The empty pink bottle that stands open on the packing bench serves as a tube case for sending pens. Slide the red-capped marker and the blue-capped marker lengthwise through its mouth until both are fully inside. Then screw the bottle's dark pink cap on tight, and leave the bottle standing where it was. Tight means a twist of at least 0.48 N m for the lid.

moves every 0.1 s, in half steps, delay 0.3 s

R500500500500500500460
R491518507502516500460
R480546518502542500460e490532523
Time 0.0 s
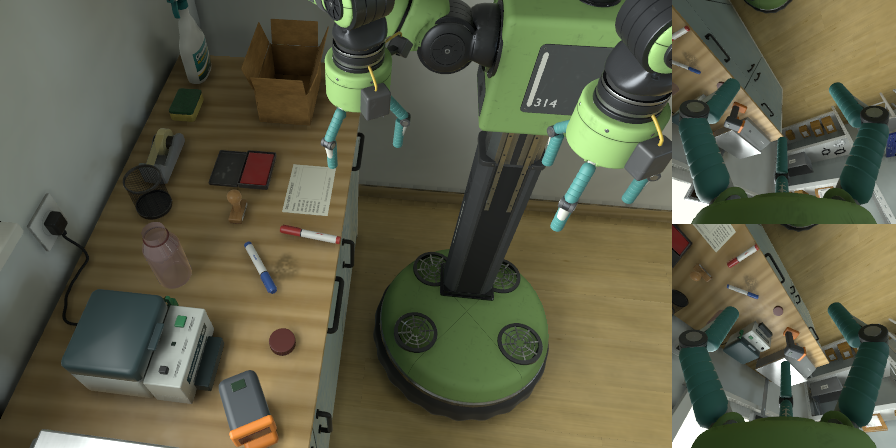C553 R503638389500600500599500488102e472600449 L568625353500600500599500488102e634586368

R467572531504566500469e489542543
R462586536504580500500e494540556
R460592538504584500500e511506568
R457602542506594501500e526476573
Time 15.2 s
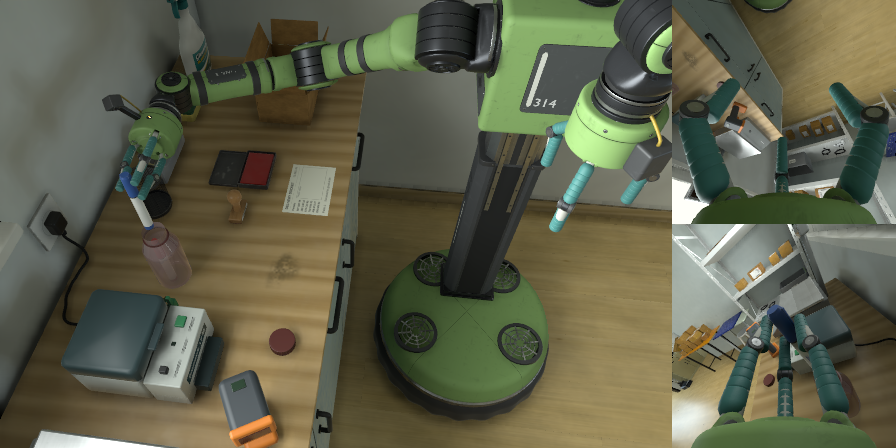C553 R410669397488501401401500512029e484669474 L568625352500600500599500488102e634586368

hold
hold
R488514497521500490500
R477528493538498484500
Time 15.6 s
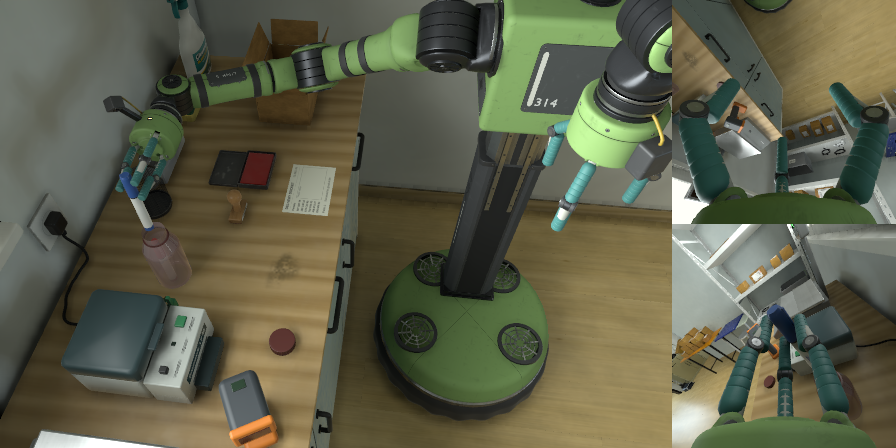C553 R410669397488500401401500512029e484670473 L568625353500600500599500488102e634586368

R479542494538498484500
R488552499e485484488
R500564504
R505568507
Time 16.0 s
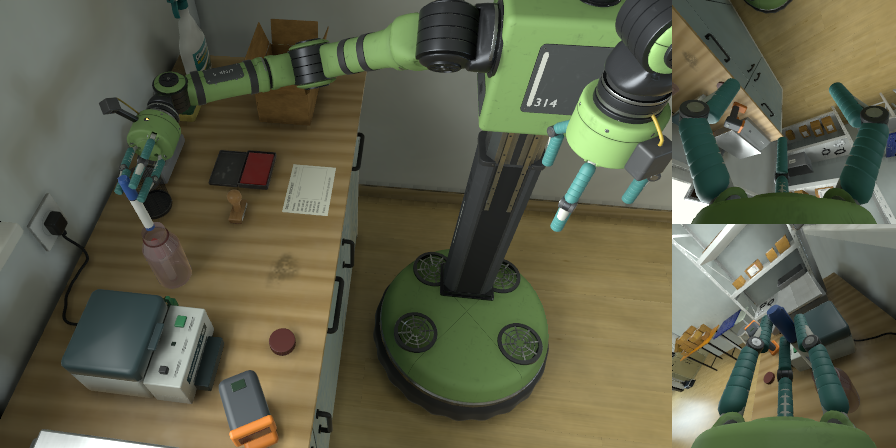C553 R408671397488509401401503512029e482666474 L568625353500600500599500488102e634586368

R509572507
R509570507
R507562507
R505552507500500500513
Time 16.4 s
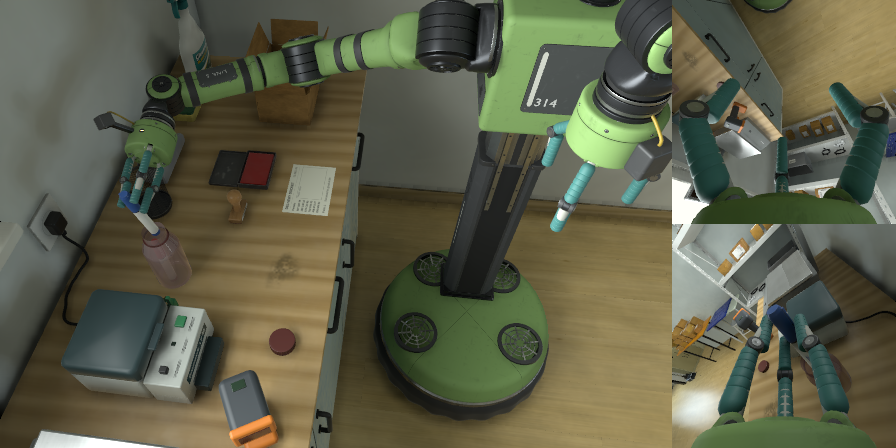C553 R407681397489520403401506512029e480665472 L568625352500600500599500488102e634586368

R504532502
hold
R500506500
hold
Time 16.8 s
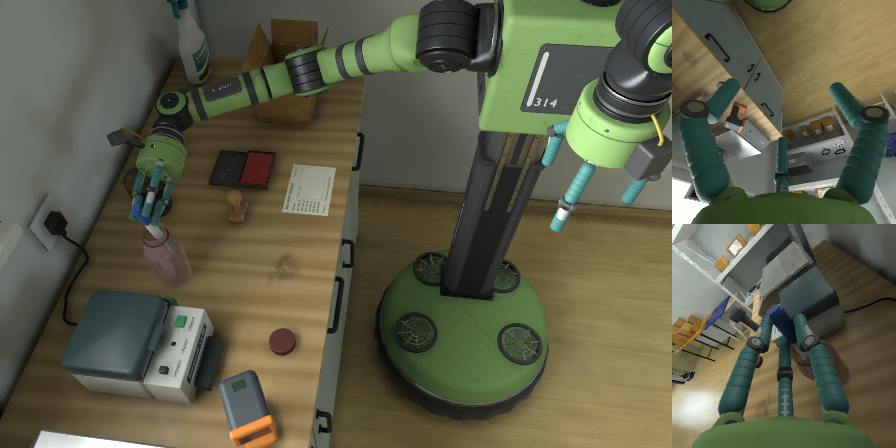C553 R408691398489519402401506512032e482669470 L568625353500600500599500488102e634586368

hold
hold
hold
hold
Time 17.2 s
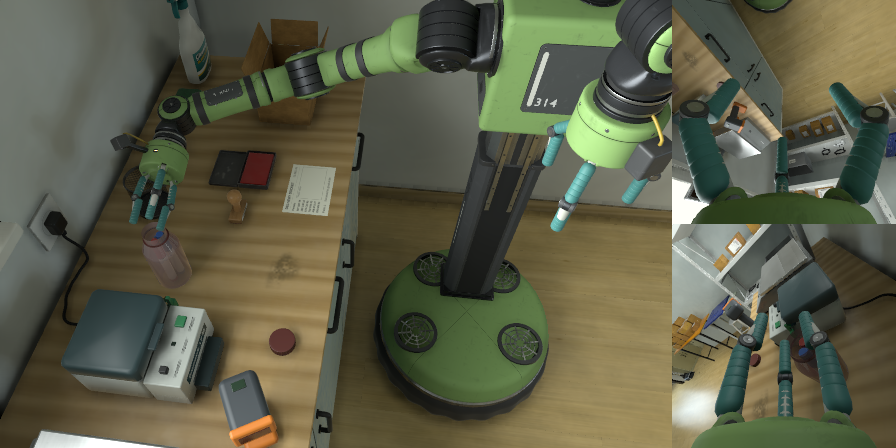C553 R408693398489519402401506512042e482670469 L568625353500600500599500488102e634586368

R522490486515498508526
R544484468531496515500
R574486450546490523500
R593502437557486528500
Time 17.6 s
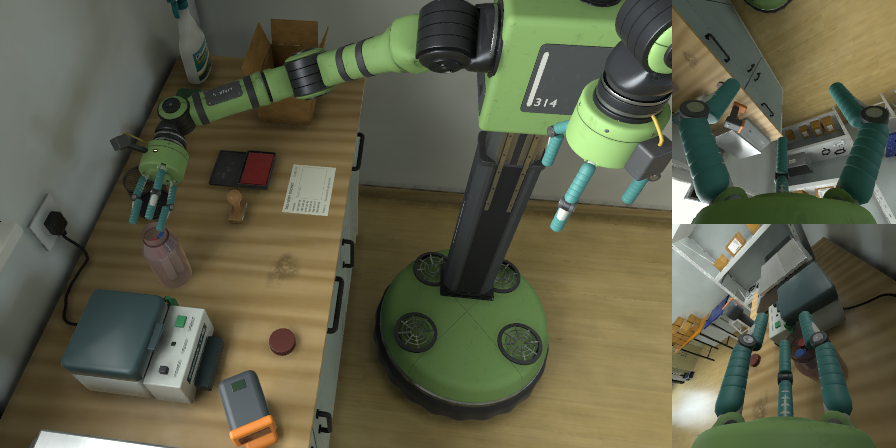C553 R408693398489519402401506512042e482670469 L568625353500600500599500488102e634586368

R604514429561482529500e483412546
R607526425563480529500e466396518
R609536425563476529500e453392487
R608542427562472527500
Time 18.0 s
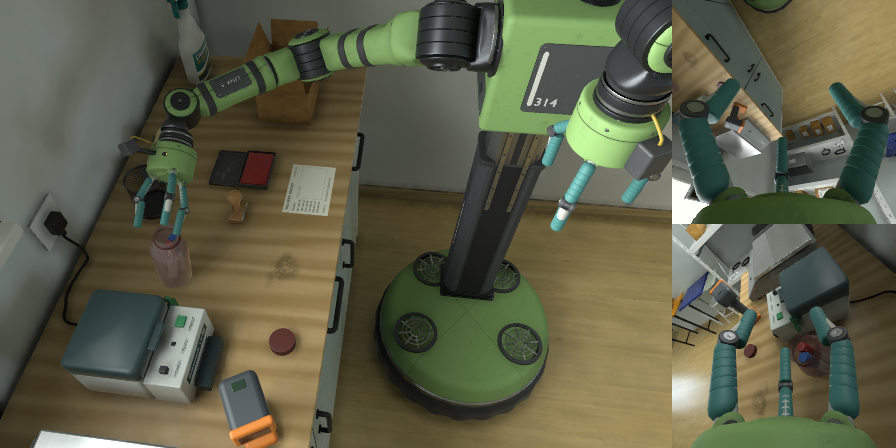C553 R417691392490539408401494508068e483663479 L568625353500600500599500488102e634586368

R606548429562468523500
R604554433562466519500
R600560432565466517500
R597564436565464515500
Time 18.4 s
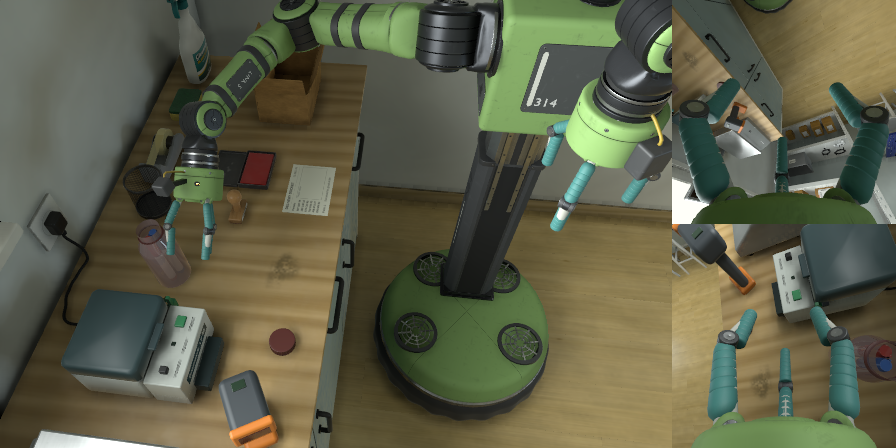C553 R434696379492567427403478491068e477646479 L568625353500600500599500488102e634586368

R593570437563462513500
R589576441563460509500
R580586448562460507500
R569590457560460502500
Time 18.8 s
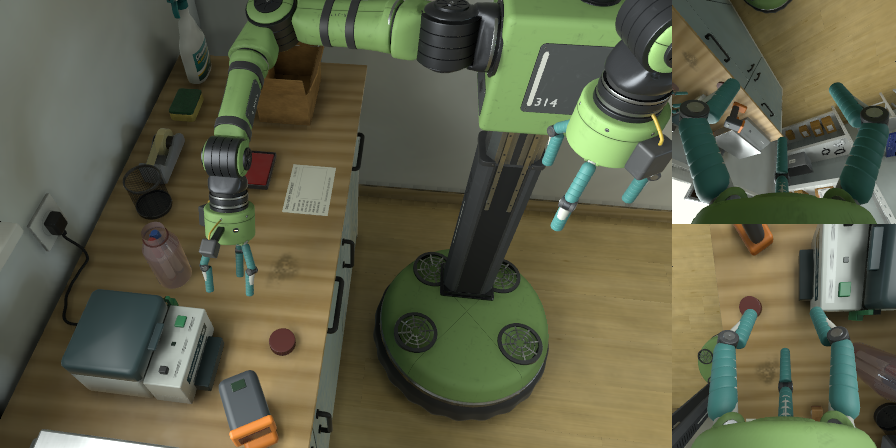C553 R451706368496588453410477464068e467636461 L568625353500600500599500488102e634586368

R549578471546468501500
R528554483530478499500e522504402
R513530495
R504512500506496499500
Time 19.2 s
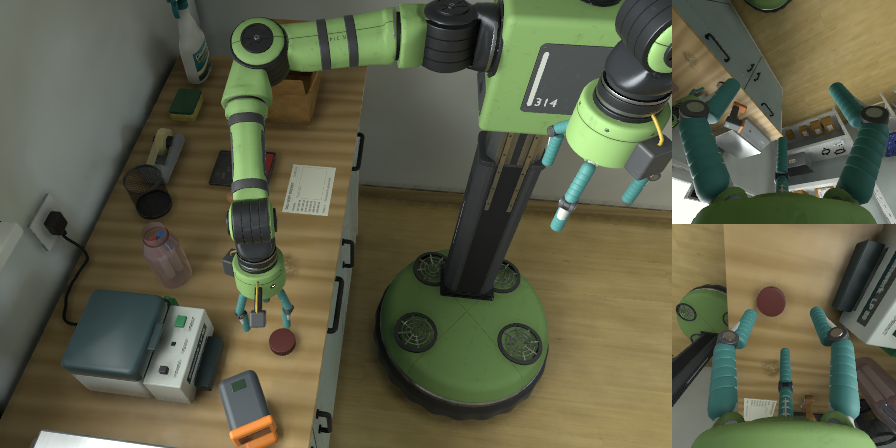C553 R464719360499599486422490439068e466633431 L568625353500600500599500488102e634586368

hold
hold
hold
hold
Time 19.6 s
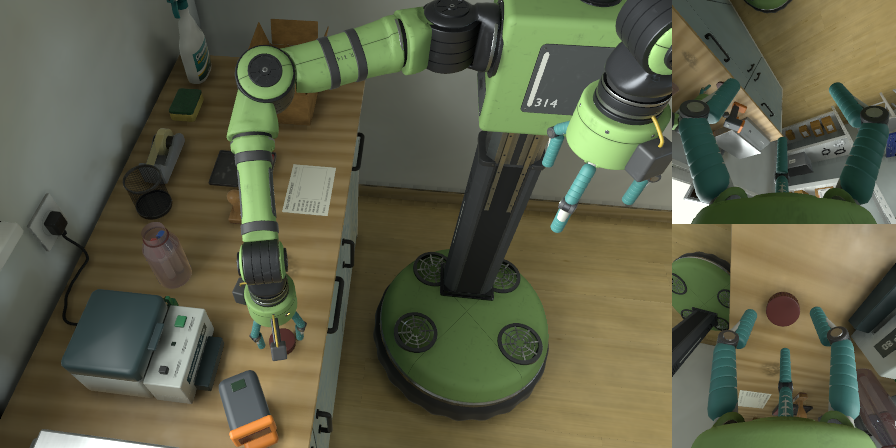C553 R468726358500600500428500431068e468634418 L568625352500600500599500488102e634586368

hold
hold
R498498502
hold
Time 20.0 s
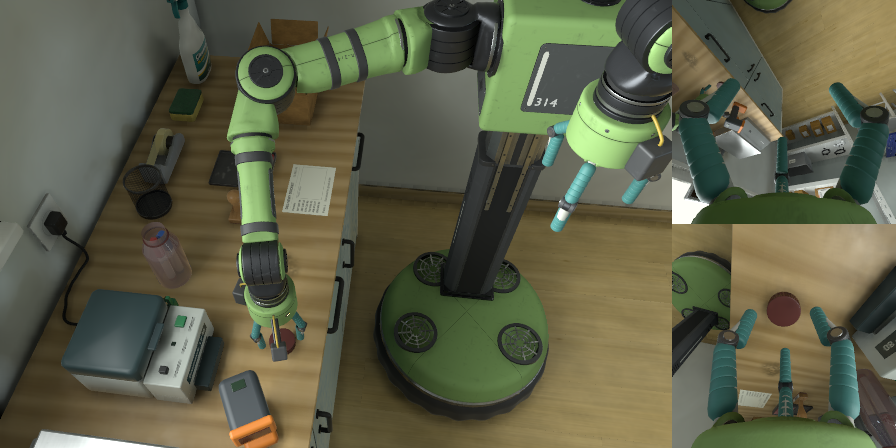C553 R468727357500600500428500431068e469634418 L568625352500600500599500488102e634586368

hold
hold
hold
R500524500
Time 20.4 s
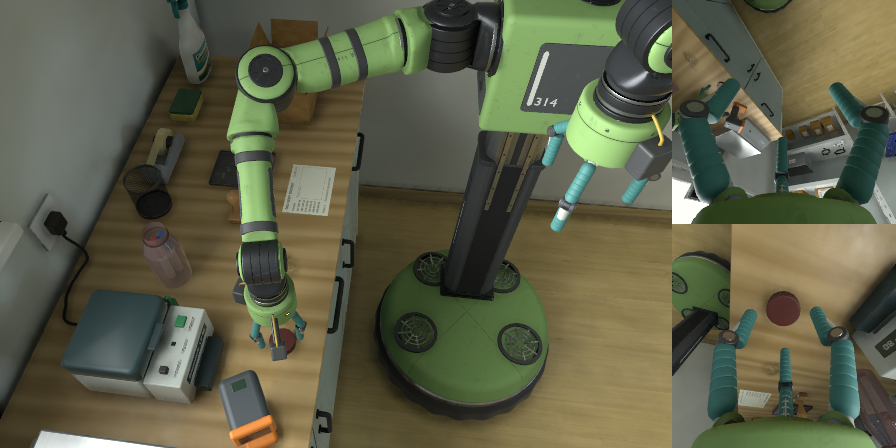C553 R468726358500600500428500431068e469634418 L568625353500600500599500488102e634586368

R500546498
R502558498
R500556498
R502544498
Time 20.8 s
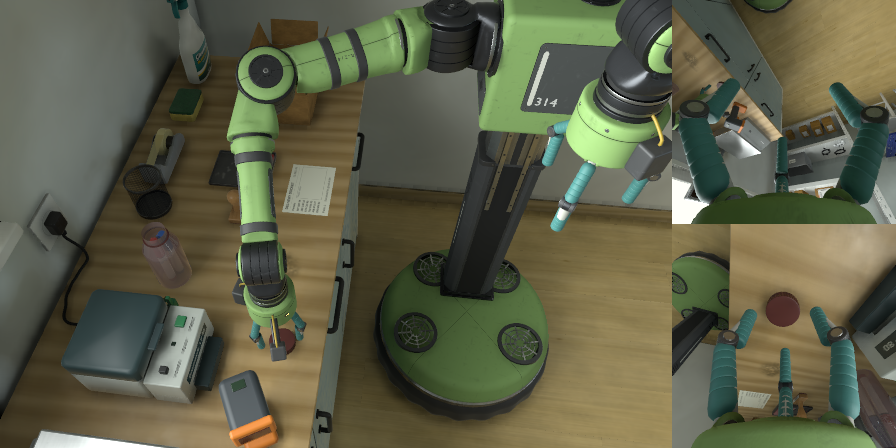C553 R468728358500600500428500431068e469634418 L568625353500600500599500488102e634586368

R500532500
hold
hold
R500502500
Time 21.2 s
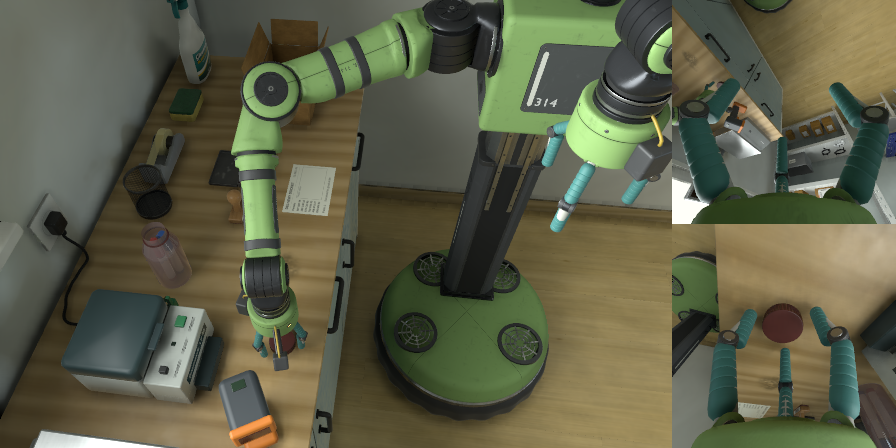C553 R468736357501600500428500431068e470638414 L568625352500600500599500488102e634586368

R500502500500500502468
hold
hold
hold
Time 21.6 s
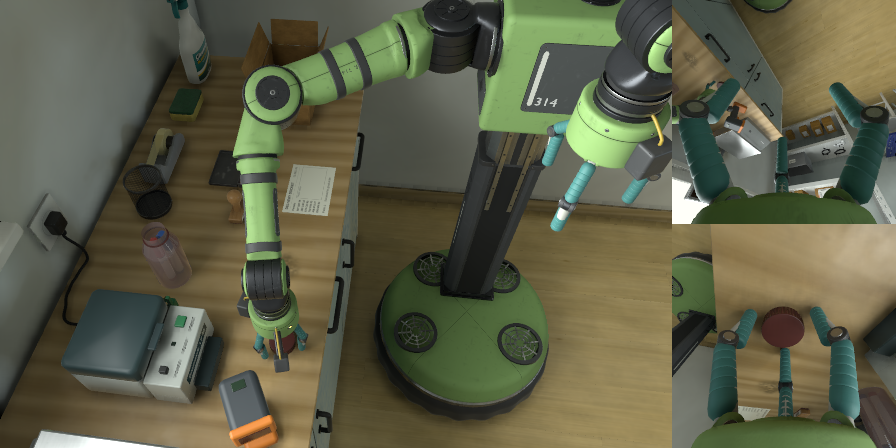C553 R468738357500600500428500431068e471639413 L568625353500600500599500488102e634586368

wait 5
R502500500
hold
hold
hold
R500470500
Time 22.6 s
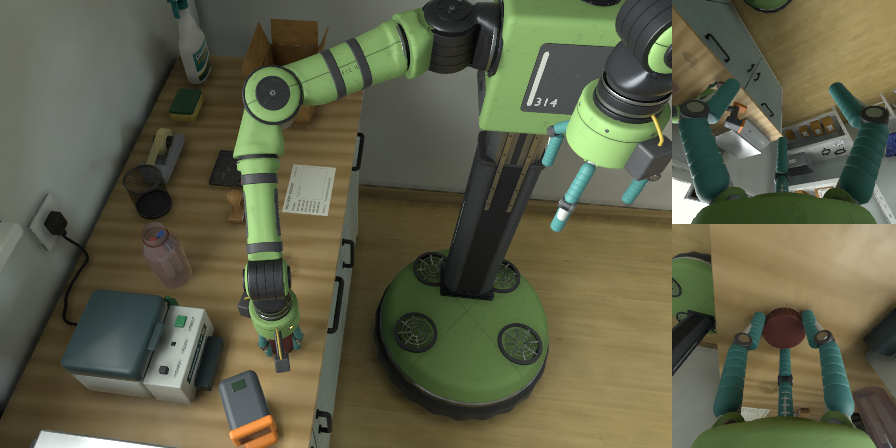C553 R468738357500600500428500431049e471639413 L568625353500600500599500488102e634586368

R500438500500498500500
R496400502502486500500
R493376507504472502500
R478362516506462505500
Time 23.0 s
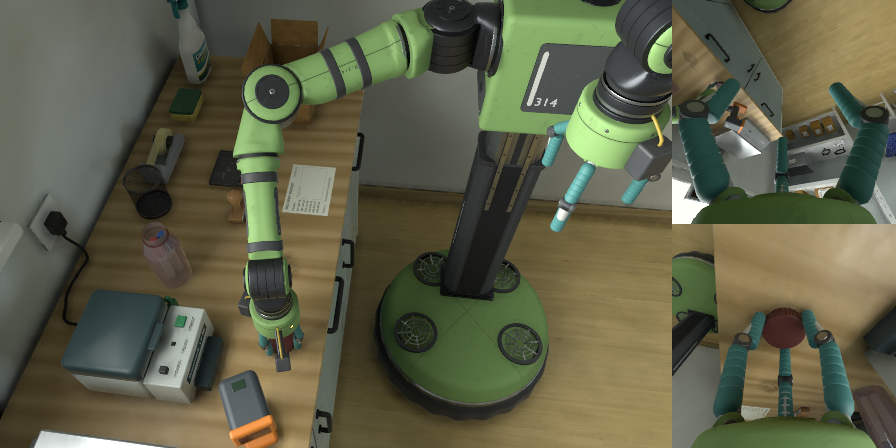C553 R468736357500600500428500431049e470638414 L568625352500600500599500488102e634586368

R463356526506456505500
R439364540508452505500
R420376554508452505500
R400396568510452505500
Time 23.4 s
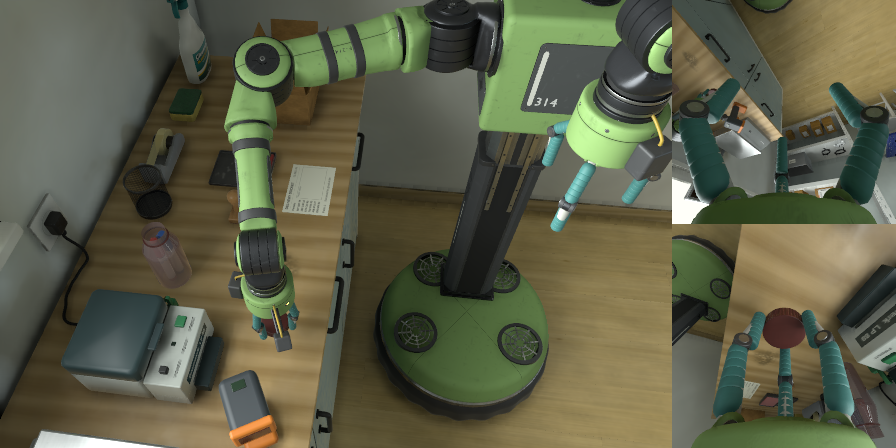C553 R466716358498600501439499421049e468632421 L568625353500600500599500488102e634586368

R385416576510452505500
R375438583510450505500
R368458587510450505500
R366476590510452503500
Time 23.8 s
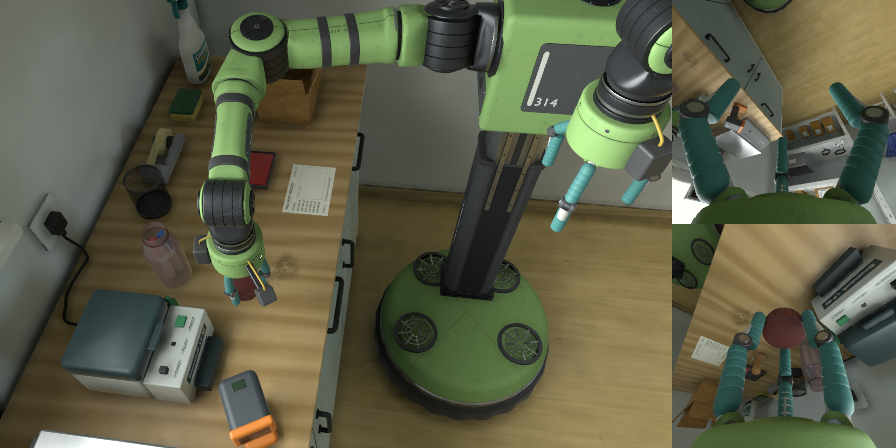C553 R454697367494600503461500408049e465629433 L568625353500600500599500488102e634586368

R364492592510452503500
R364510592510452505500
R370524589510454505500
R396528569510464505500
